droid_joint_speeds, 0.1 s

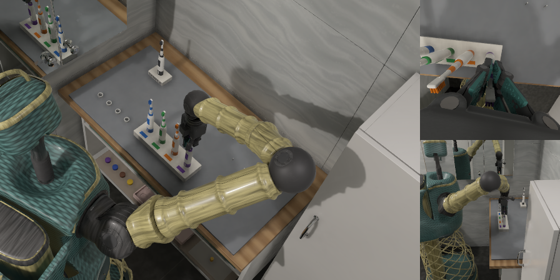R joints 147 44 34 133 113 60 -89, 530 -207 192, 1 0 -100, -46 -89 0, 4. Torso joints 576. Base. Camera -406 -568 1688, 54 17 -82, 47 -88 13

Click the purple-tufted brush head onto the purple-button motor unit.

[-0.09, -0.04, -0.03, 0.00, -0.09, -0.08, 0.05, 1.00, 0.000, 0.000, 0.000, 0.00]
